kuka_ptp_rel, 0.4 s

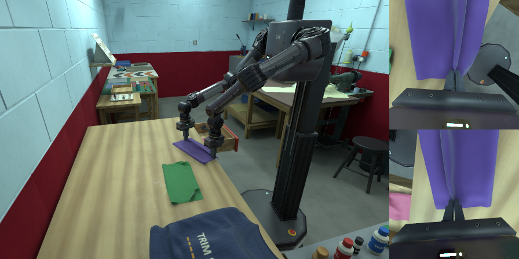R joints 35 2 -13 35 -29 -67 -83, 573 -156 820, -2 3 -100, 86 50 0, 3. L joints 68 12 -122 69 -47 -8 90, 439 67 816, 1 -3 -100, -87 -50 0, 3. Torso joints 910. Base. Camera 680 1085 1463, -12 -90 -42, -99 13 0

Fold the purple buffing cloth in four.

R: PTP_REL {A1 0.14, A2 -0.08, A3 -0.30, A4 -0.28, A5 0.29, A6 0.22, A7 -0.04}
R: GRIP(10.8)
L: PTP_REL {A1 0.01, A2 -0.06, A3 0.03, A4 -0.04, A5 -0.10, A6 0.03, A7 0.04}
L: GRIP(10.9)
